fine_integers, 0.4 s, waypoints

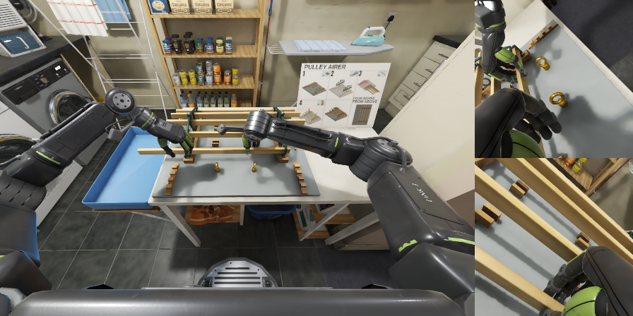R 544 -39 75, -3 -1 -100, 100 2 -3, 8, tips 15 34 125, 21 58 126, 4 58 126, -13 57 122, -27 54 109. L 474 209 122, 0 -1 -100, -1 100 -1, 32, tips 14 -24 125, 21 -70 126, 4 -71 126, -13 -71 121, -28 -73 110. Base. Head 0 50. Camera 101 2 547, 64 0 -77, 0 -100 0
54436,-3878,7508,-21899,-22305,429,843,1473,3434,12487,2126,5755,12582,425,5799,12582,-1308,5745,12193,-2672,5386,10887,47377,20864,12240,-217,31391,-103,3169,1439,-2377,12480,2085,-7029,12566,368,-7063,12563,-1275,-7108,12131,-2767,-7326,10956,0,0,0,-5,8704

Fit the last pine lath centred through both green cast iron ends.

54478,-11208,7488,-21911,-22275,422,0,1557,4923,11995,2074,5083,12360,379,5418,12444,-1265,5375,12072,-2664,5375,10885,47363,20766,12272,-214,31389,-93,3187,1452,-2358,12481,2084,-7035,12564,370,-7070,12560,-1273,-7114,12128,-2774,-7342,10957,-3,-2,0,-2,8704
